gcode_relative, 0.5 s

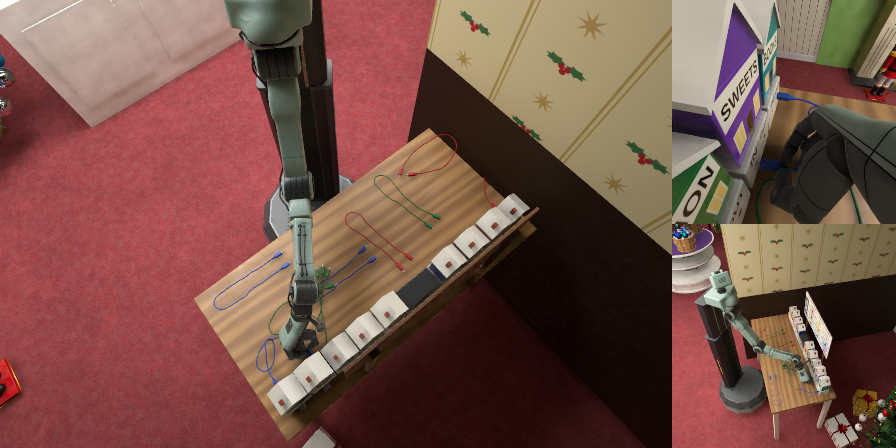R 769 30 22, 30 38 -87, 48 -85 -20, 0, tips 22 42 129, 26 67 131, 8 52 87, -13 49 77. Base. Camera 920 181 1485, -38 -3 -92, 1 100 -4

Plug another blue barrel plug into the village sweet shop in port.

G91 G1 X0.3 Y1.1 Z1.0
M100 (thumb) -0.5 -0.1 -0.2
M100 (index) -0.4 -1.0 -1.0
M100 (middle) 0.0 0.1 -7.1
M100 (ring) 0.0 0.6 -4.4
M100 (base) -0.1 0.0 0.0
